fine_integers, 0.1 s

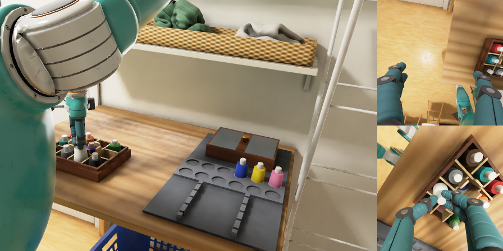R 372 -4 92, 4 1 -100, 77 64 4, 7, tips 0 -13 145, 12 11 145, -12 13 146. L 442 327 209, 0 0 -100, 0 -100 0, 126, tips 0 75 145, 12 -74 147, -12 -74 147. Base. Camera -318 -494 498, 90 22 -38, 27 -96 8
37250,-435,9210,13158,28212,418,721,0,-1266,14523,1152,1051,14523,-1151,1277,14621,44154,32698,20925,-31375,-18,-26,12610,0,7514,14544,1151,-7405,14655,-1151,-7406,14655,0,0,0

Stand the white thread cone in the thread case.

37253,-434,7310,13136,28204,449,0,0,-382,14168,1152,707,14406,-1152,482,14310,44146,32702,20957,-31379,-19,-30,12610,0,7514,14544,1152,-7405,14655,-1151,-7406,14655,1,2,0
